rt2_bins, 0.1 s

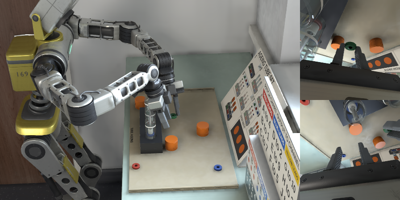R 474 -288 151, 30 -5 -95, 19 98 0, 43. L 505 -170 100, 16 -46 -87, 95 32 0, 27. Base. Camera 408 -1764 1214, 0 84 -55, 100 -3 -3

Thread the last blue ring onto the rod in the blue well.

0 143 119 122 127 126 125 145 117 136 142 128 128 128 203 128 128 128
